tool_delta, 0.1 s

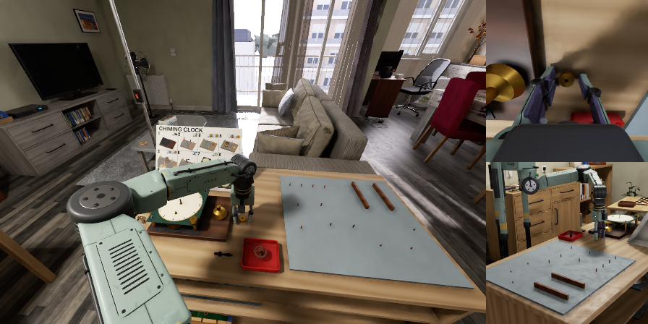R -1 582 474, 0 100 0, 100 0 -6, 42. Base. Camera 604, 0 56 83, 100 0 0

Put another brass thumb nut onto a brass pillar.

R500500500500500500476 B500500500
